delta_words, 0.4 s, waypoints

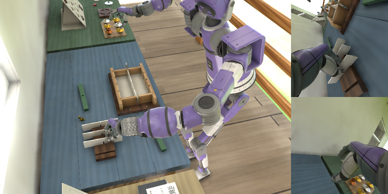R -185 723 1438, -56 83 2, -75 -52 41, 67, tips 15 6 124, 23 88 125, 6 88 125, -10 40 66. L -170 914 696, -52 84 -14, 25 -1 -97, 0, tips 15 -38 124, 25 -52 126, 7 -53 125, -10 -40 60. Base. Camera 946, 0 69 73, 100 0 0

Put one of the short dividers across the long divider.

R right 0 open 1t500500500i500500500m500500500r500500500 L up 24 near 1 tipaway 0t501488496i497508497m500504498r500498496 B500500500
